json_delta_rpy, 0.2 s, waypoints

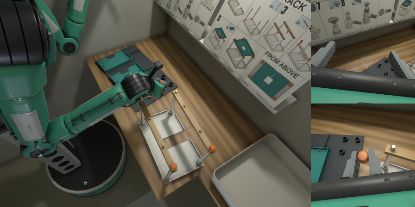R 455 -224 1028, 74 27 -61, 34 -94 0, 21. L 556 155 1233, 75 -45 -48, -54 -84 -6, 110. Base. Camera 137 -609 1610, 34 44 -83, 84 -54 6

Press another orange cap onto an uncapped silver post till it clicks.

{"right": {"position": {"x": 5.9, "y": -27.7, "z": 11.1}, "rotation": {"roll": -0.3, "pitch": 0.2, "yaw": 0.8}, "grip": 0.00}, "left": {"position": {"x": 0.1, "y": 0.0, "z": 0.2}}}
